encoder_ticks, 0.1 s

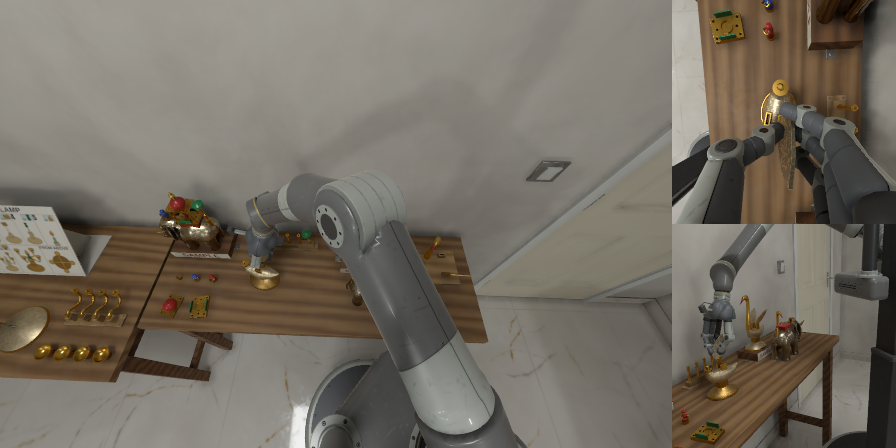R joints -70 56 15 84 -8 37 32, 108 679 968, -19 21 -96, 81 59 -3, 0, tips 0 -11 174, 30 3 177, 0 12 178, -30 4 177. Torso joints 921. Base. Head 43 56. Camera -8 204 1778, 41 38 -83, 68 -73 0
1248,2680,2224,3002,1959,2466,2407,0,0,-11,174,30,3,177,0,12,178,-30,4,177,921,0,0,2048,2538,2686

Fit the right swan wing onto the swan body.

1299,2684,2270,3041,1991,2390,2385,0,0,4,167,30,4,178,0,-8,168,-30,-1,175,920,0,0,2048,2538,2686
